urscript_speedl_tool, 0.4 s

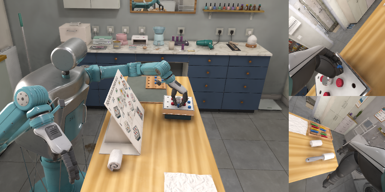R -229 515 573, 0 100 0, 71 0 -71, 96, tips 15 -12 123, 21 106 124, 4 106 125. L 198 661 1251, 0 100 0, -97 0 25, 9, tips 16 -34 124, 24 -58 125, 6 -59 125. Base. Camera 1588, 0 44 90, 100 -1 0

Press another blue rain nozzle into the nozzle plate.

speedl(in_tool([0.000, 0.000, 0.000, 0.00, 0.00, 0.00]), a=5) # right
rq_move(0) # right
set_thumb([0.000, 0.000, 0.000]) # right
set_index([0.000, 0.000, 0.000]) # right
set_middle([0.000, 0.000, 0.000]) # right
speedl(in_tool([-0.002, -0.001, 0.008, 0.00, 0.00, 0.00]), a=5) # left
rq_move(255) # left
set_thumb([0.000, 0.000, 0.000]) # left
set_index([0.000, 0.000, 0.000]) # left
set_middle([0.000, 0.000, 0.000]) # left
set_base([0.000, 0.000, 0.000])
